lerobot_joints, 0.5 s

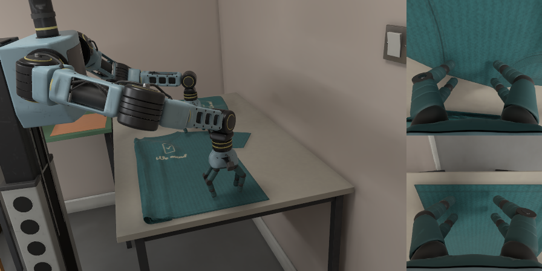R joints 77 31 -105 78 -97 67 43, 513 -162 53, -1 0 -100, -99 -11 1, 64, tips 19 -40 131, 19 40 131, -19 40 131, -19 -40 131. L joints 25 51 -30 79 56 -84 15, 472 420 40, 0 0 -100, -99 -11 0, 64, tips 19 40 131, 19 -40 131, -19 -40 131, -19 40 131. Torso joints 754. Base. Camera 374 -1155 643, 8 92 -38, 99 -12 -9
{"right_j1.pos": 76.7, "right_j2.pos": 31.5, "right_j3.pos": -104.7, "right_j4.pos": 77.9, "right_j5.pos": -97.1, "right_j6.pos": 66.8, "right_j7.pos": 43.2, "right_grip.pos": 57, "right_thumb_x.pos": 18.6, "right_thumb_y.pos": -40.1, "right_thumb_z.pos": 131.1, "right_index_x.pos": 18.6, "right_index_y.pos": 40.2, "right_index_z.pos": 131.0, "right_middle_x.pos": -18.6, "right_middle_y.pos": 40.3, "right_middle_z.pos": 131.0, "right_ring_x.pos": -18.6, "right_ring_y.pos": -40.2, "right_ring_z.pos": 130.9, "left_j1.pos": 24.9, "left_j2.pos": 51.5, "left_j3.pos": -29.9, "left_j4.pos": 78.7, "left_j5.pos": 56.0, "left_j6.pos": -84.3, "left_j7.pos": 14.9, "left_grip.pos": 57, "left_thumb_x.pos": 18.9, "left_thumb_y.pos": 40.0, "left_thumb_z.pos": 131.2, "left_index_x.pos": 18.6, "left_index_y.pos": -40.1, "left_index_z.pos": 130.9, "left_middle_x.pos": -18.6, "left_middle_y.pos": -40.1, "left_middle_z.pos": 131.2, "left_ring_x.pos": -18.6, "left_ring_y.pos": 40.1, "left_ring_z.pos": 131.0, "t1.pos": 754.1, "forward.pos": 0.0, "left.pos": 0.0, "turn_left.pos": 0.0}

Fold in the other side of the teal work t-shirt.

{"right_j1.pos": 73.5, "right_j2.pos": 26.3, "right_j3.pos": -104.4, "right_j4.pos": 67.7, "right_j5.pos": -96.5, "right_j6.pos": 64.3, "right_j7.pos": 38.6, "right_grip.pos": 58, "right_thumb_x.pos": 18.6, "right_thumb_y.pos": -40.3, "right_thumb_z.pos": 131.1, "right_index_x.pos": 18.6, "right_index_y.pos": 41.0, "right_index_z.pos": 131.1, "right_middle_x.pos": -18.6, "right_middle_y.pos": 40.1, "right_middle_z.pos": 131.0, "right_ring_x.pos": -18.6, "right_ring_y.pos": -40.0, "right_ring_z.pos": 130.9, "left_j1.pos": 26.2, "left_j2.pos": 49.4, "left_j3.pos": -30.9, "left_j4.pos": 74.9, "left_j5.pos": 54.6, "left_j6.pos": -82.8, "left_j7.pos": 13.4, "left_grip.pos": 57, "left_thumb_x.pos": 18.9, "left_thumb_y.pos": 39.4, "left_thumb_z.pos": 131.2, "left_index_x.pos": 18.6, "left_index_y.pos": -40.3, "left_index_z.pos": 130.9, "left_middle_x.pos": -18.6, "left_middle_y.pos": -40.1, "left_middle_z.pos": 131.2, "left_ring_x.pos": -18.6, "left_ring_y.pos": 40.3, "left_ring_z.pos": 131.0, "t1.pos": 754.1, "forward.pos": 0.0, "left.pos": 0.0, "turn_left.pos": 0.0}
